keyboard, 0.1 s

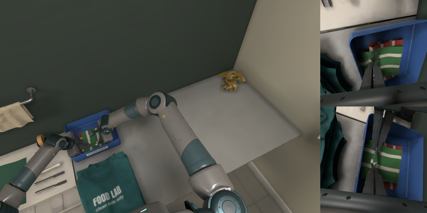R -398 1054 558, -40 91 10, -40 -27 87, 3. L -480 1054 519, 19 91 36, -40 -27 88, 4. Base. Camera 1119, -3 79 61, 100 4 0

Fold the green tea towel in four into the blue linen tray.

R> x3 L> x4
